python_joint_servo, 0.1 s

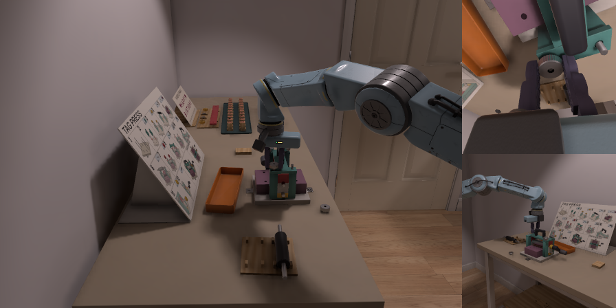R joints -10 68 -20 40 -7 90 15, 767 47 123, -1 1 -100, -71 -70 0, 24. Torso joints 581. Base. Camera 127 605 529, 76 -51 -41, -57 -82 -3
arm.servo_j([-0.167, 1.180, -0.353, 0.690, -0.115, 1.574, 0.262])
arm.gripper.move(0.024)
torso.move(0.581)
base.move(0.000, 0.000, 0.000)

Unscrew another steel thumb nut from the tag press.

arm.servo_j([-0.147, 1.142, -0.254, 0.752, -0.187, 1.517, -0.151])
arm.gripper.move(0.000)
